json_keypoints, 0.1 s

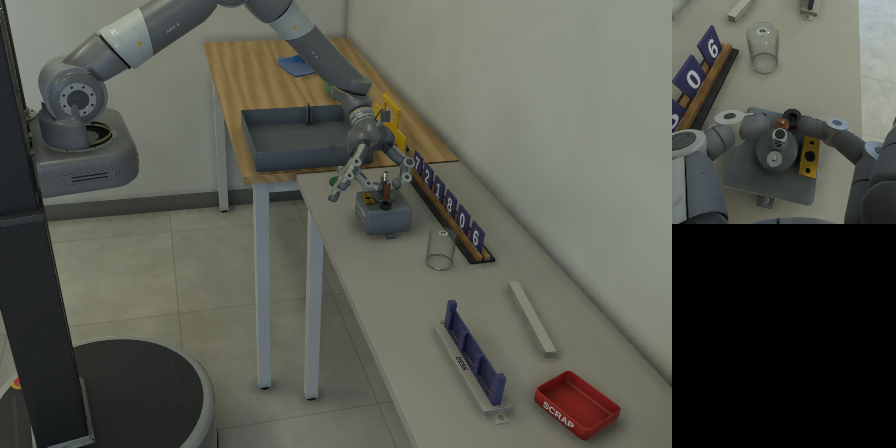R 687 -231 106, -1 -81 -59, -100 -1 4, 28, tips 0 -27 158, 30 123 159, 0 24 160, -30 125 157. Base. Camera -16 -1429 829, 37 77 -51, 91 -41 4
{"arm": {"points": [688.1, -133.9, 177.0, 710.5, -230.5, 105.4, 662.6, -231.0, 107.1], "thumb": [0.0, -26.8, 157.7], "index": [30.3, 122.9, 158.7], "middle": [0.0, 24.5, 160.0], "ring": [-30.3, 124.6, 156.7]}, "base": [0.0, 0.0, 0.000]}

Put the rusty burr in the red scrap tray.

{"arm": {"points": [688.0, -133.8, 177.4, 705.9, -230.4, 105.8, 666.9, -230.8, 107.3], "thumb": [0.0, -21.8, 157.6], "index": [30.3, 124.8, 156.8], "middle": [0.0, 19.5, 160.0], "ring": [-30.3, 124.7, 156.6]}}
